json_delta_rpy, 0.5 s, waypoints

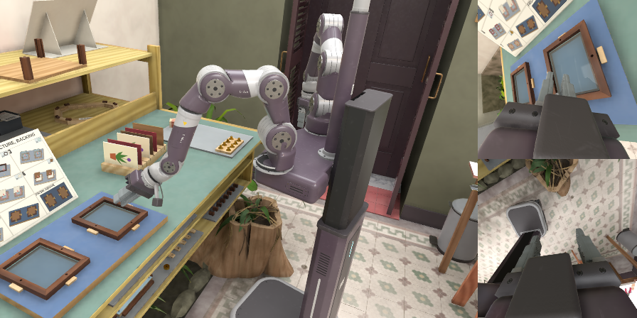R 224 -402 172, 0 -1 -100, -1 -100 1, 71. L 423 513 113, 62 43 -66, -22 -71 -67, 19. Base. Camera -408 1107 786, 49 -74 -46, -82 -57 6

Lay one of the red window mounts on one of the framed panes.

{"right": {"position": {"x": 0.2, "y": -0.4, "z": -0.2}, "rotation": {"roll": 0.1, "pitch": -0.1, "yaw": 0.0}}, "left": {"position": {"x": 85.9, "y": -157.9, "z": -2.0}, "rotation": {"roll": -25.7, "pitch": -14.9, "yaw": 16.7}}}
